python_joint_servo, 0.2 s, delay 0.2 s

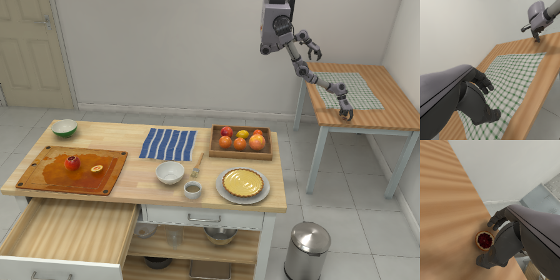R joints 26 -4 39 -44 -52 80, 573 -307 24, 0 0 -100, 57 -82 0, 68, tips 15 5 125, 24 88 126, 5 88 125, -11 40 66, -27 38 60. L joints -14 8 135 22 -78 -17, 393 236 238, 13 -5 -99, -89 43 -13, 44, tips 15 -17 124, 23 -76 125, 5 -76 125, -11 -40 66, -27 -38 60. Torso joints 574. Base. Camera -296 -2680 1452, -4 81 -58, 100 7 2
right.servo_j([0.446, -0.066, 0.689, -0.776, -0.902, 1.404])
right.gripper.move(0.068)
right.move_thumb(0.015, 0.005, 0.125)
right.move_index(0.024, 0.088, 0.126)
right.move_middle(0.005, 0.088, 0.125)
right.move_ring(-0.011, 0.040, 0.066)
right.move_little(-0.027, 0.038, 0.060)
left.servo_j([-0.242, 0.144, 2.355, 0.390, -1.354, -0.300])
left.gripper.move(0.044)
left.move_thumb(0.015, -0.017, 0.124)
left.move_index(0.023, -0.076, 0.125)
left.move_middle(0.005, -0.076, 0.125)
left.move_ring(-0.011, -0.040, 0.066)
left.move_little(-0.027, -0.038, 0.060)
torso.move(0.574)
base.move(0.000, 0.000, 0.000)

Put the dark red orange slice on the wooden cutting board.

right.servo_j([0.458, -0.063, 0.644, -0.791, -0.878, 1.432])
right.move_thumb(0.015, 0.005, 0.124)
right.move_index(0.024, 0.089, 0.125)
left.move_thumb(0.014, -0.017, 0.124)
left.move_ring(-0.011, -0.040, 0.065)
left.move_little(-0.027, -0.038, 0.059)
